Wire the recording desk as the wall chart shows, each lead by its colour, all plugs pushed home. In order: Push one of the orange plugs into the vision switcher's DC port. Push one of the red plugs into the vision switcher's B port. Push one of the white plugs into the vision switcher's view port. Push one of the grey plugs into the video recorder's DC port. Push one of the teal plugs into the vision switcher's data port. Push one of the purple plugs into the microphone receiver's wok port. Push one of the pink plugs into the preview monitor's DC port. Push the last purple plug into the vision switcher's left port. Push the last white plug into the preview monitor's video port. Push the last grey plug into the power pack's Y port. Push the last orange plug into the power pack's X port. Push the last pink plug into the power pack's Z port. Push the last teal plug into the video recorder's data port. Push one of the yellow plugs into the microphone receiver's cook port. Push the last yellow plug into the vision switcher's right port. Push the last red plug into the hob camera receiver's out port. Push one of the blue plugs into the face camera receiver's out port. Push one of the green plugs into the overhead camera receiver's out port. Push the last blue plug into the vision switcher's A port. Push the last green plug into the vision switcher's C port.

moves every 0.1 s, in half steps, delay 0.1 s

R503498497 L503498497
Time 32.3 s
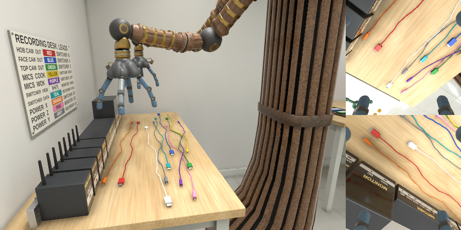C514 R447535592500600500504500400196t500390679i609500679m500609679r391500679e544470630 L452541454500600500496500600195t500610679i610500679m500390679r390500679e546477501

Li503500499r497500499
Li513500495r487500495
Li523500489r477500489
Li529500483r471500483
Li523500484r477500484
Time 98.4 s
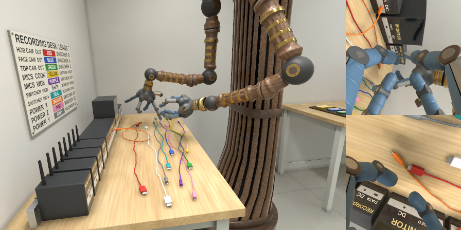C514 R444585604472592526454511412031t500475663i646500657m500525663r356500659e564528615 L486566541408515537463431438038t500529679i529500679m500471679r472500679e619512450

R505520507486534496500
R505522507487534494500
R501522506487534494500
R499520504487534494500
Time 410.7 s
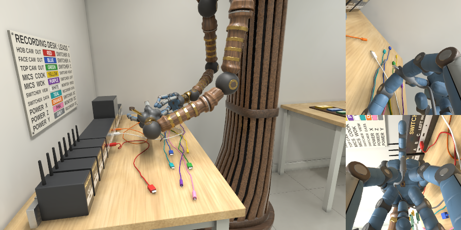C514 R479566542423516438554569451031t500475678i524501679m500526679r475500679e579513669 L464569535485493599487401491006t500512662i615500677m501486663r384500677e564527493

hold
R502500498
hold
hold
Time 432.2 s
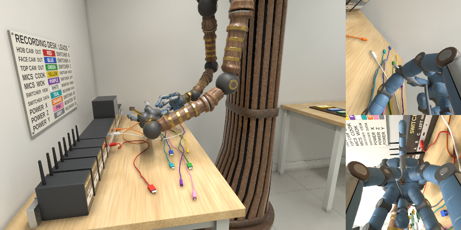C514 R480566543423515438553569451032t500474679i525500679m500525679r475500679e578512670 L464569535485493599487401491006t500512663i615500677m500487663r384500677e564527493

hold
hold
L504500486
L506500471
L504502460497500504500
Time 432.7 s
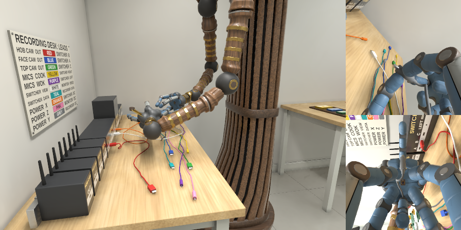C514 R480566543423515438553569451032t500474679i525500679m500525679r475500679e578512670 L465569533485493599487401491006t500512663i615500677m500487663r384500677e564527493

L496502457493500509500
L487500468485500518500
L476500482478498525500
L471500490476498529500
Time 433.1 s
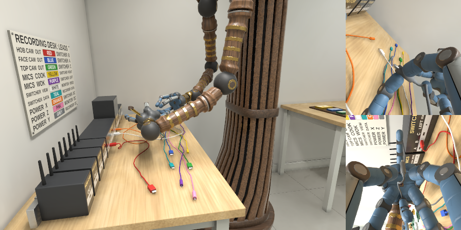C514 R480566543423515438553569451032t500474679i525500679m500525679r475500679e578512670 L463570525484499599497400499006t500512663i615500677m500487663r384500677e561527492

L471500490476500529500
L472498486476500529500
L472498484476500527500
L472496484474500526500
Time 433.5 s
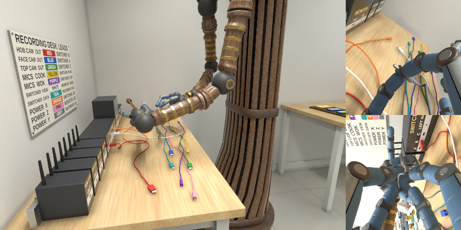C514 R480566543423515438553569451032t500474679i525500679m500525679r475500679e578512670 L456570522482514597519403517005t500512663i615500677m500487663r384500677e559526491

L472494482474500528500
L475492480474502528500
L477490478474502526500
L479488477474504524500
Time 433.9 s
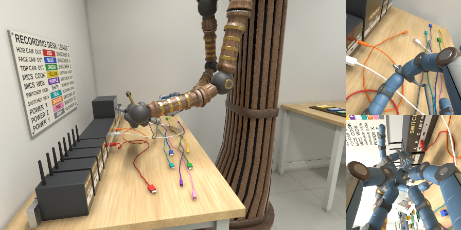C514 R480566543423515438553569451032t500474679i525500679m500525679r475500679e578512670 L449570518479528594539415535005t500512663i615500677m500487663r384500677e558526491

L483486475474506524500
L485484476474508524500
L489482476472508522500
L497482477471512520500
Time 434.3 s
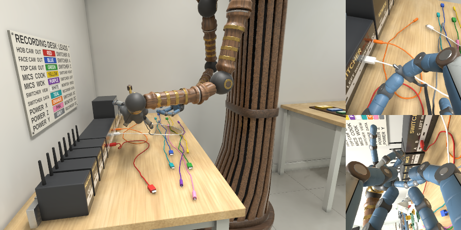C514 R480566543423515438553569451032t500474679i525500679m500525679r475500679e578512670 L445567512477544587557434549005t500512663i615500677m500487663r384500677e557526491

L507482481471514518500
L516486488472518514500
L523494495472520512500
L530504502473522508500
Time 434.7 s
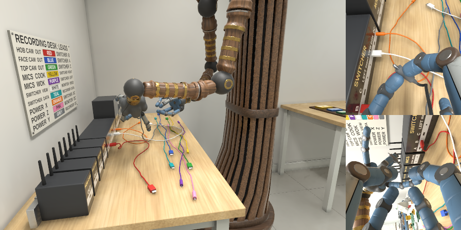C514 R480566543423515438553569451032t500474679i525500679m500525679r475500679e578512670 L447565509480558579569451553005t500512663i615500677m500487663r384500676e558526491

L533512511473524506500
L530520515473526506500
L528526516473528506500
L524530514475526506500
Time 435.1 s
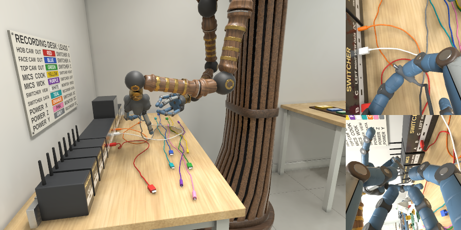C514 R480566543423515438553569451032t500474679i525500679m500525679r475500679e578512670 L454569511490572568581466548005t500512663i615500677m500487662r384500676e560527492

L520534513475526506500
L515534510476528509500
L513534506476528509500
L510534503476526509500
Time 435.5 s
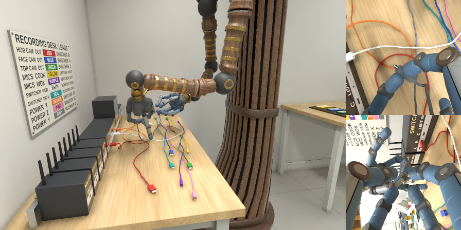C514 R480566543423515438553569451032t500474679i525500679m500525679r475500679e578512670 L458578513499585553592480533005t500512663i615500677m500487662r384500676e561527494

L508532503476526509500
L506530501476528511500
L502530498476528511500
L501528496476528509500
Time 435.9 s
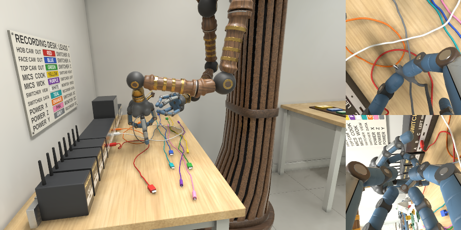C514 R480566543423515438553569451032t500474679i525500679m500525679r475500679e578512670 L459585513502592540598490517005t500512663i615500677m500487662r384500676e561527495

L501524496478528509500
L499522496478528509500
L499522494478528509500
L499520494479530507500
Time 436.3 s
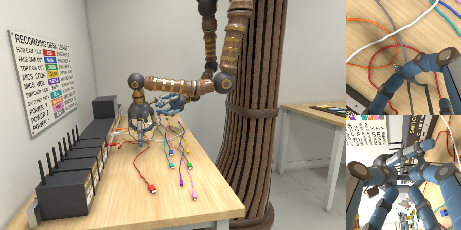C514 R480566543423515438553569451032t500474679i525500679m500525679r475500679e578512670 L458591511503597524600498497005t500512663i615500677m500487662r384500676e561527496

L497518493479530507500
L495514493479530507500
L495514493479530505500
L497518495483524506500
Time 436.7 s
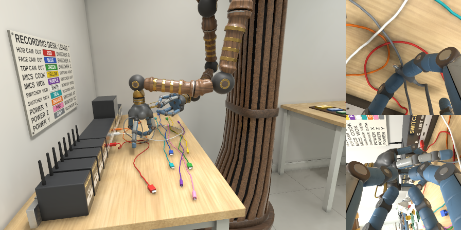C514 R480566543423515438553569451032t500474679i525500679m500525679r475500679e578512670 L457596509502600506596500471005t500512663i615500677m500487662r384500676e560527497

L498524498487516504500
L500528498494508501500
L500528498
L502528498500500502500
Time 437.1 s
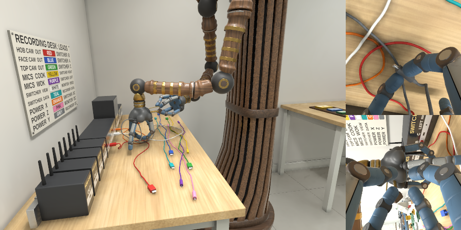C514 R480566543423515438553569451032t500474679i525500679m500525679r475500679e578512670 L456601508501600500593499463005t500512663i615500677m500487662r384500676e559527498

L502530500
L502530500
L502526498i501500500m500510493
L504520499t500498497i508499497m500505495r492500497
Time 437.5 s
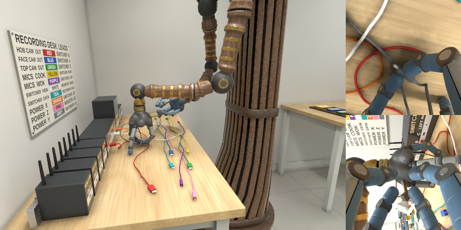C514 R480566543423515438553569451032t500474679i525500679m500525679r475500679e578512670 L456607508500600501593500463005t500512663i616501676m500487662r384500676e559526498

Lt500506499i516499492m500496499r485500493
Lt500511500i522499487m500490500r479500488
Lt500511501i522500485m500488502r479500486
Li520500484r484500487
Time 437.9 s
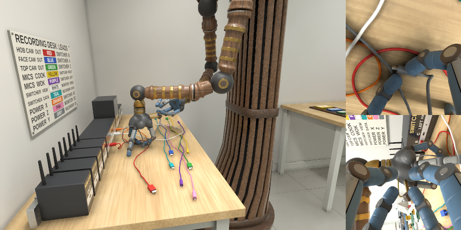C514 R480566543423515438553569451032t500474679i525500679m500525679r475500679e578512670 L456609508501600501593500463019t500520662i633500668m500482661r366500667e559526498

L504500501t500502500i517500486m500496501r489500490
Li507500494m500499500r496500496
Li500500501r499500499
Li496500504
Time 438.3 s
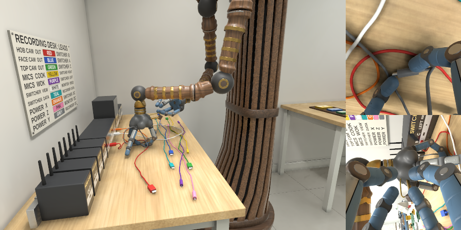C514 R480566543423515438553569451032t500474679i525500679m500525679r475500679e578512670 L456609508500600500593500463029t500524663i649500654m500476663r354500657e559527498

hold
hold
Li502500498
hold
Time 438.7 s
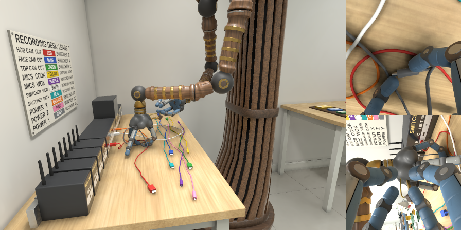C514 R480566543423515438553569451032t500474679i525500679m500525679r475500679e578512670 L456609508500600500593500463029t500524663i643500660m500476663r354500657e559527498

hold
L502490500
L502478500
L502466498
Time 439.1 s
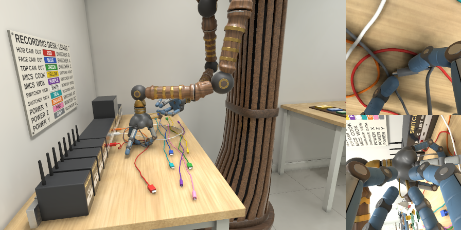C514 R480566543423515438553569451032t500474679i525500679m500525679r475500679e578512670 L456607508500600500593500463029t500524663i644500660m500476663r354500657e560527498

L502458498
L500450498
L500448500
L502466500
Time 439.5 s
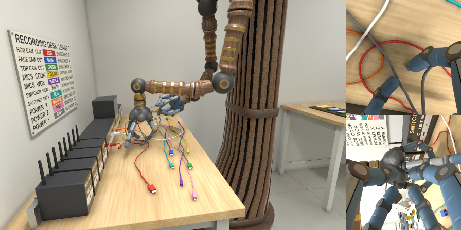C514 R480566543423515438553569451032t500474679i525500679m500525679r475500679e578512670 L456598508499600500593500463029t500524663i644500660m500476663r354500657e560527498

hold
hold
hold
hold
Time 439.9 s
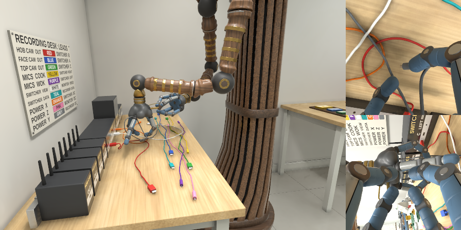C514 R480566543423515438553569451032t500474679i525500679m500525679r475500679e578512670 L456595508500600500593500463029t500524663i644500660m500476663r354500657e560527498

hold
hold
hold
hold
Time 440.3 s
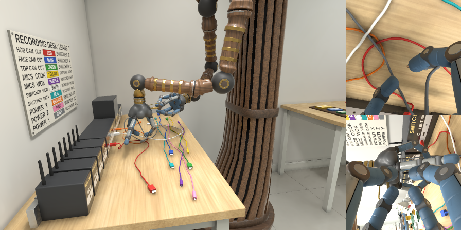C514 R480566543423515438553569451032t500474679i525500679m500525679r475500679e578512670 L456595508500600500593500463029t500524663i644500660m500476663r354500657e560527498

hold
Lr500500501
hold
hold
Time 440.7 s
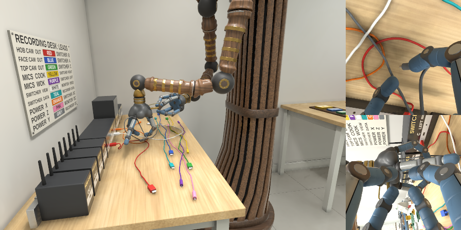C514 R480566543423515438553569451032t500474679i525500679m500525679r475500679e578512670 L456595508500600500593500463029t500524663i644500660m500476663r353500657e560527498

hold
hold
hold
hold
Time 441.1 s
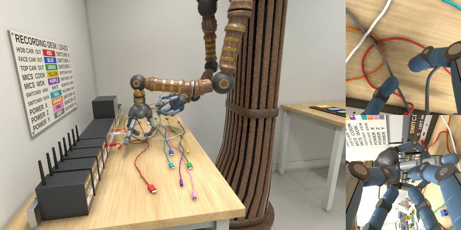C514 R480566543423515438553569451032t500474679i525500679m500525679r475500679e578512670 L456595508500600500593500463029t500524663i644500660m500476663r354500658e560527498

hold
hold
hold
hold
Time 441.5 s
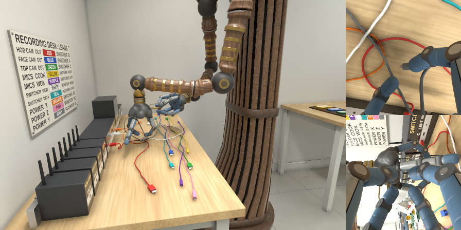C514 R480566543423515438553569451032t500474679i525500679m500525679r475500679e578512670 L456595508500600500593500463029t500524663i644500660m500476663r354500658e560527498

hold
hold
hold
hold
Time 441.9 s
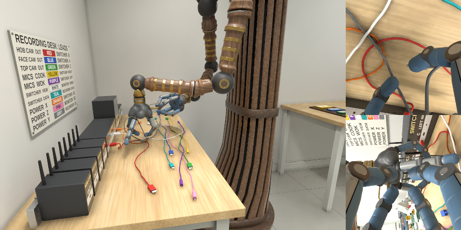C514 R480566543423515438553569451032t500474679i525500679m500525679r475500679e578512670 L456595508500600500593500463029t500524663i644500660m500476663r354500658e560527498

hold
hold
hold
hold
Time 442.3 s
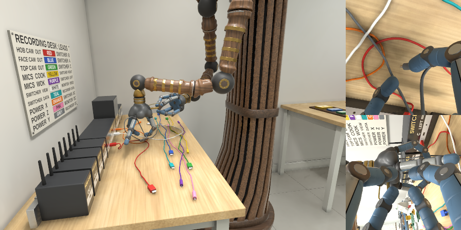C514 R480566543423515438553569451032t500474679i525500679m500525679r475500679e578512670 L456595508500600500593500463029t500524663i644500660m500476663r354500658e560527498

hold
hold
hold
hold
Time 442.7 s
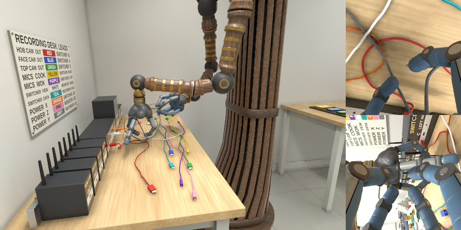C514 R480566543423515438553569451032t500474679i525500679m500525679r475500679e578512670 L456595508500600500593500463029t500524663i644500660m500476663r354500658e560527498

hold
hold
hold
hold
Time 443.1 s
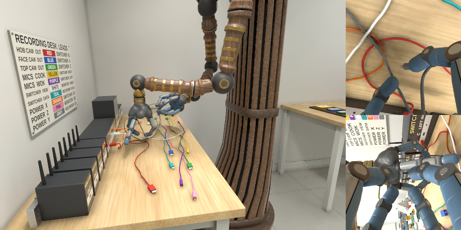C514 R480566543423515438553569451032t500474679i525500679m500525679r475500679e578512670 L456595508500600500593500463029t500524663i644500660m500476663r354500658e560527498

hold
hold
hold
hold
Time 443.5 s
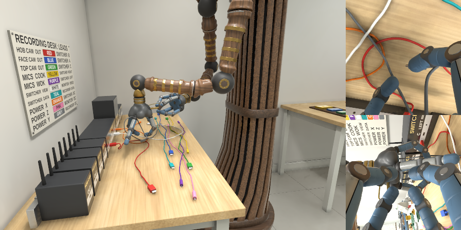C514 R480566543423515438553569451032t500474679i525500679m500525679r475500679e578512670 L456595508500600500593500463029t500524663i644500660m500476663r354500658e560527498

hold
hold
hold
hold
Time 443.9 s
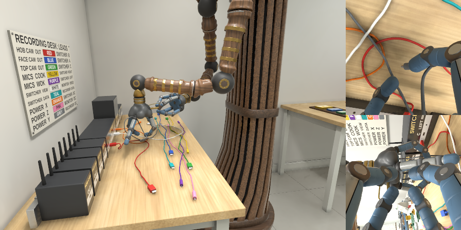C514 R480566543423515438553569451032t500474679i525500679m500525679r475500679e578512670 L456595508500600500593500463029t500524663i644500660m500476663r354500658e560527498

hold
hold
hold
hold
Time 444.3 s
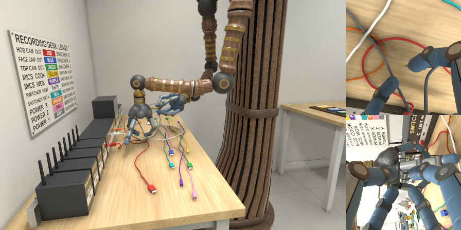C514 R480566543423515438553569451032t500474679i525500679m500525679r475500679e578512670 L456595508500600500593500463029t500524663i644500660m500476663r354500658e560527498

hold
hold
hold
hold
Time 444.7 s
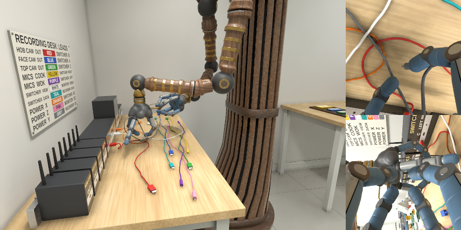C514 R480566543423515438553569451032t500474679i525500679m500525679r475500679e578512670 L456595508500600500593500463029t500524663i644500660m500476663r354500658e560527498

hold
hold
Lr500500499
hold
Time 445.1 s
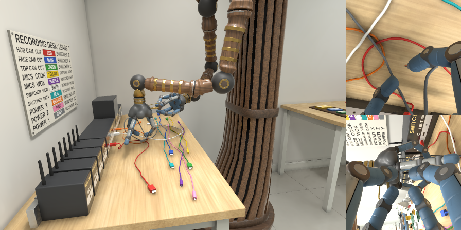C514 R480566543423515438553569451032t500474679i525500679m500525679r475500679e578512670 L456595508500600500593500463029t500524663i644500660m500476663r354500658e560527498

hold
Lr499500500
Lr500500501
Lr501500501
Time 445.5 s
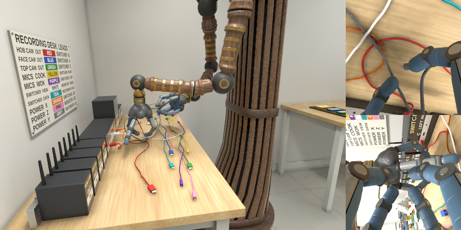C514 R480566543423515438553569451032t500474679i525500679m500525679r475500679e578512670 L456595508500600500593500463029t500524663i644500660m500476663r353500656e560527498

hold
hold
Lr495500495
Lr494500495
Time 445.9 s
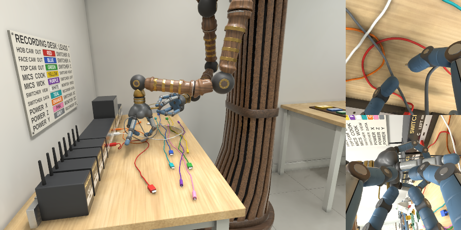C514 R480566543423515438553569451032t500474679i525500679m500525679r475500679e578512670 L456595508500600500593500463029t500524663i644500660m500476663r359500662e560527498

Lr494500494
Lr495500495
Lr499500499
hold
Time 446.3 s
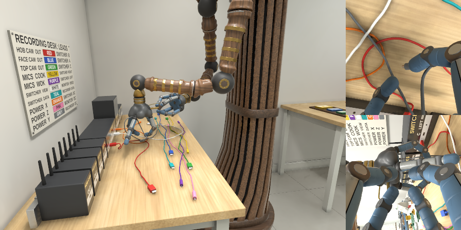C514 R480566543423515438553569451032t500474679i525500679m500525679r475500679e578512670 L456595508500600500593500463029t500524663i644500660m500476663r353500656e560527498

hold
Lr501500501
hold
hold
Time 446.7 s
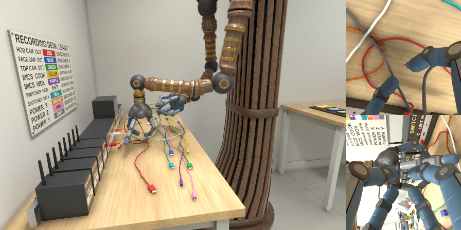C514 R480566543423515438553569451032t500474679i525500679m500525679r475500679e578512670 L456595508500600500593500463029t500524663i644500660m500476663r354500657e560527498

hold
L503492494508496499500t500501500m500499500
L505484491518492499500
L510478487527490498500
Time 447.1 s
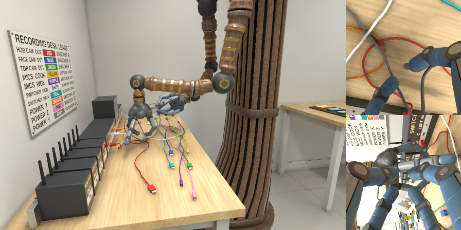C514 R480566543423515438553569451032t500474679i525500679m500525679r475500679e578512670 L457594508501600506594502466030t500525663i644500659m500475663r354500657e560527497

L513474484533486497500
L513472484535484495500
L511472483535484495500r501500500
L511472483535484495500
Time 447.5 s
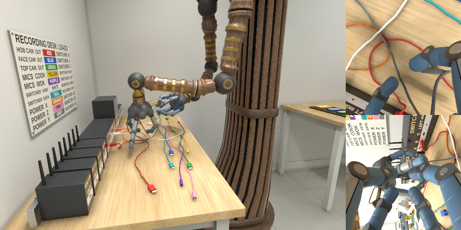C514 R480566543423515438553569451032t500474679i525500679m500525679r475500679e578512670 L459589506501596527597505476030t500525663i644500659m500475663r354500657e562527495

L511474483535484497500
L513474484535486497500
L512474486535486495500r499500500
L512474486535486495500r500500501
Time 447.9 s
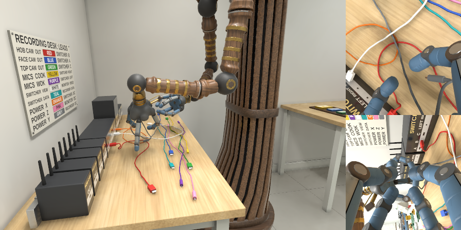C514 R480566543423515438553569451032t500474679i525500679m500525679r475500679e578512670 L461583503499586551599507489030t500525663i644500659m500475663r355500657e562527493

L510476485535484497500r500500501
L512476486535484497500
L514476486535486495500
L514476486535486495500
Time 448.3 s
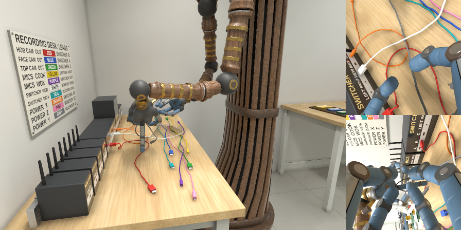C514 R480566543423515438553569451032t500474679i525500679m500525679r475500679e578512670 L463577501494570572600505503030t500525663i644500659m500475663r355500658e563527491

L512476486535484497500r499500499
L510480489527488498500r498500498
L507486493518492499500
L505494497r497500497
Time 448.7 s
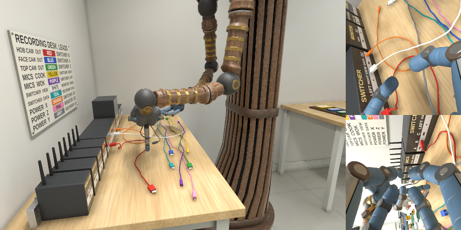C514 R480566543423515438553569451032t500474679i525500679m500525679r475500679e578512670 L465572499488553584599501514030t500525663i644500659m500475663r356500659e564527490

Lr496500496
L502498500500500500500r496500495
Lr495500495
Lr495500494
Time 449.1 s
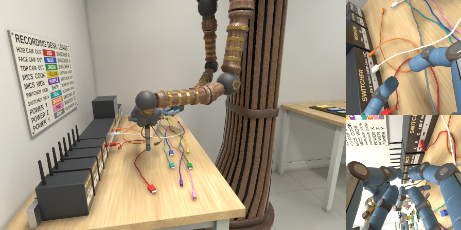C514 R480566543423515438553569451032t500474679i525500679m500525679r475500679e578512670 L465571499487550585599500515030t500525663i644500659m500475663r355500659e564527490

Lr494500493
Lr495500493
Lr494500493
Lr494500492
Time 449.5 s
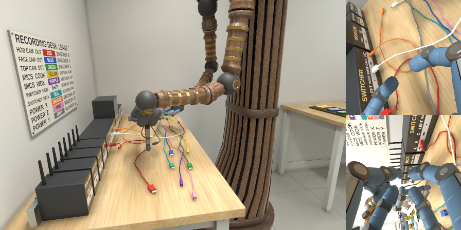C514 R480566543423515438553569451032t500474679i525500679m500525679r475500679e578512670 L465571499487550585599500515030t500525663i644500659m500475663r354500658e564527490

Lr493500491
Lr492500490
Lr492500489
Lr492500489
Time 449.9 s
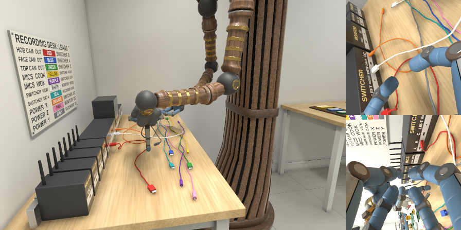C514 R480566543423515438553569451032t500474679i525500679m500525679r475500679e578512670 L465571499487550585599500515030t500525663i644500659m500475663r351500655e564527490

Lr493500490
Lr493500490
Lr494500491
Lr495500492
